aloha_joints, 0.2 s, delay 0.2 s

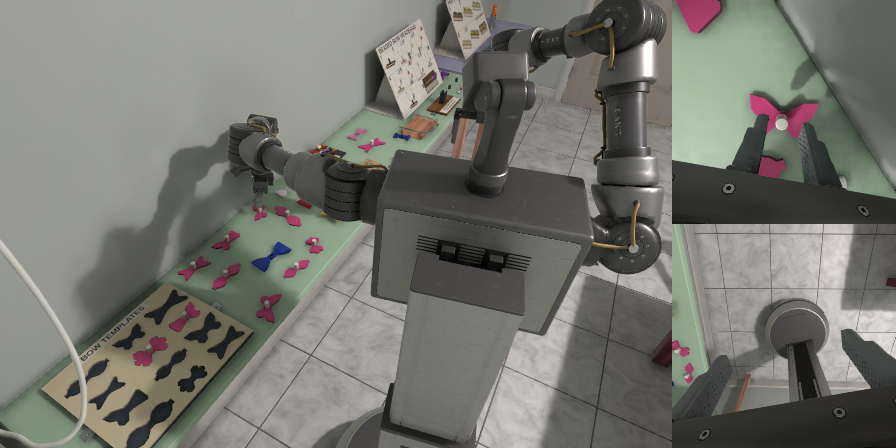R joints 148 -8 -132 99 -28 50 -157, 456 11 1310, 0 0 -100, 0 -100 0, 110. L joints 75 63 -97 56 -73 -4 21, 450 685 957, -8 15 -99, 89 45 0, 32. Torso joints 886. Base. Camera -660 65 1953, 72 22 -66, 29 -96 0
[1.311, 1.106, -1.686, 0.976, -1.277, -0.065, 0.361, 0.29, 2.589, -0.144, -2.312, 1.723, -0.494, 0.871, -2.739, 1.00, 0.886, 0.000, 0.000, 0.000]

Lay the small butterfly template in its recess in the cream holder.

[1.252, 1.077, -1.689, 0.927, -1.217, -0.047, 0.349, 0.29, 2.590, -0.144, -2.311, 1.724, -0.494, 0.871, -2.738, 1.00, 0.886, 0.000, 0.000, 0.000]
